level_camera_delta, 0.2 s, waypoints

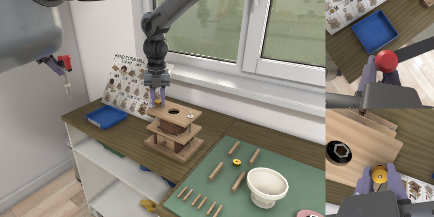R -30 411 798, 0 100 0, -100 0 7, 26. L -437 323 930, 57 82 7, 12 0 -99, 15. Base. Camera 1366, -1 49 87, 100 3 0

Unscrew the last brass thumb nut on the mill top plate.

R500500500500445500474 L500498500500500500485 B500500500
